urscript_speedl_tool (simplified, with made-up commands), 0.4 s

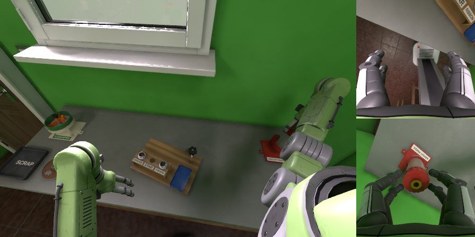R 561 591 466, 0 100 0, -87 0 -50, 55, tips 18 -35 147, 18 36 146, -18 35 147, -18 -36 147. L -247 600 183, 0 100 0, 98 0 22, 126, tips 18 74 147, 18 -74 147, -18 -74 147, -18 74 147. Base. Camera 802, 0 73 68, 100 0 0

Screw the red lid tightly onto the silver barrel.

right: speedl(in_tool([-0.001, 0.000, 0.000, 0.01, 0.01, -0.88]), a=5)
right: rq_move(176)
right: set_thumb([0.000, 0.015, 0.000])
right: set_index([0.000, -0.014, 0.000])
right: set_middle([0.000, -0.011, 0.000])
right: set_ring([0.000, 0.016, 0.000])
left: speedl(in_tool([0.000, 0.000, 0.000, 0.00, 0.00, 0.00]), a=5)
left: rq_move(0)
left: set_thumb([0.000, 0.000, 0.000])
left: set_index([0.000, 0.000, 0.000])
left: set_middle([0.000, 0.000, 0.000])
left: set_ring([0.000, 0.000, 0.000])
set_base([0.000, 0.000, 0.000])
